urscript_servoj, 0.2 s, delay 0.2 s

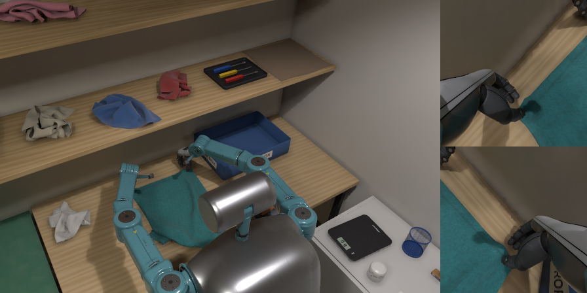R joints 98 14 -91 40 75 -51 24, 757 -155 23, -1 0 -100, 99 14 -1, 25, tips 15 27 125, 21 66 126, 4 67 125. L joints 98 7 -91 35 74 -51 25, 759 111 23, 0 0 -100, -99 15 0, 23, tips 15 -28 124, 21 -67 125, 4 -67 125. Torso joints 208. Base. Camera -444 472 1311, 63 -43 -65, -53 -84 4
servoj([1.7151, 0.2407, -1.5897, 0.7050, 1.3118, -0.8902, 0.4166]) # right
rq_move(189) # right
set_thumb([0.015, 0.027, 0.125]) # right
set_index([0.021, 0.066, 0.126]) # right
set_middle([0.004, 0.067, 0.125]) # right
servoj([1.7096, 0.1190, -1.5801, 0.6077, 1.2837, -0.8913, 0.4379]) # left
rq_move(193) # left
set_thumb([0.015, -0.028, 0.124]) # left
set_index([0.021, -0.067, 0.125]) # left
set_middle([0.004, -0.067, 0.125]) # left
set_torso([0.208])
set_base([0.000, 0.000, 0.0000])

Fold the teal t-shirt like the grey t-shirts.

servoj([1.7112, 0.2146, -1.5779, 0.6452, 1.3254, -0.8834, 0.3748]) # right
set_middle([0.005, 0.067, 0.126]) # right
servoj([1.7066, 0.0944, -1.5691, 0.5510, 1.2957, -0.8843, 0.3980]) # left
rq_move(191) # left
set_thumb([0.015, -0.027, 0.124]) # left
set_index([0.021, -0.066, 0.126]) # left
